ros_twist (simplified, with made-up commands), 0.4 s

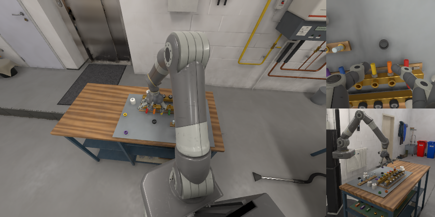R 570 -47 134, 0 -1 -100, 62 78 -1, 49, tips 0 -37 176, 30 125 157, 0 35 178, -30 125 157. Base. Head -22 51. Camera 10 128 861, 59 -24 -77, -38 -92 0

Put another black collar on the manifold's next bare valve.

twist: {linear: {x: -0.042, y: 0.061, z: -0.162}, angular: {x: -0.02, y: 0.01, z: 0.38}}
gripper: {position: 0.049}
thumb: {thumb_x: 0.000, thumb_y: 0.000, thumb_z: 0.000}
index: {index_x: 0.000, index_y: 0.000, index_z: 0.000}
middle: {middle_x: 0.000, middle_y: 0.000, middle_z: 0.000}
ring: {ring_x: 0.000, ring_y: 0.000, ring_z: 0.000}
cmd_vel: {linear: {x: 0.000, y: 0.000}, angular: {z: 0.000}}
head: {pan: 0.00, tilt: 0.00}
